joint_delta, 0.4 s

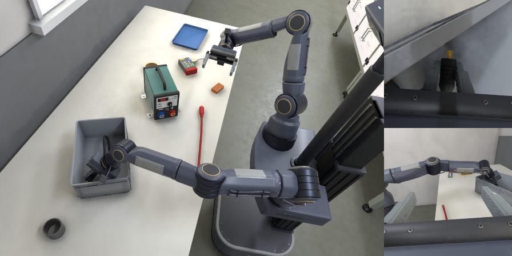R joints 44 16 18 100 57 93 58, 418 -220 304, 14 99 -7, 99 -14 1, 110. L joints 9 81 49 26 85 -52 105, 834 249 34, 62 21 -75, 78 -20 59, 23. Torso joints 448. Camera 464 674 972, 1 -63 -77, -98 -15 11

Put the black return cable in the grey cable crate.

L502500503499503502491513
